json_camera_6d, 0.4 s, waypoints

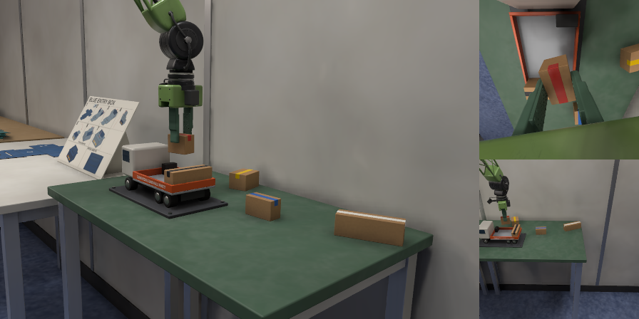R -145 -44 1076, -2 98 19, 57 -14 81, 36. Base. Camera 313, 3 -98 -19
{"arm": {"position": [-0.145, -0.044, 1.076], "rotation": [-0.825, -0.125, 0.552, 0.565, -0.141, 0.813], "gripper": 0.036}, "base": [0.000, 0.000, 0.000]}

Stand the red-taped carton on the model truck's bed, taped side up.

{"arm": {"position": [-0.160, -0.025, 1.115], "rotation": [-0.686, -0.157, 0.710, 0.727, -0.115, 0.677], "gripper": 0.026}, "base": [0.000, 0.000, 0.000]}
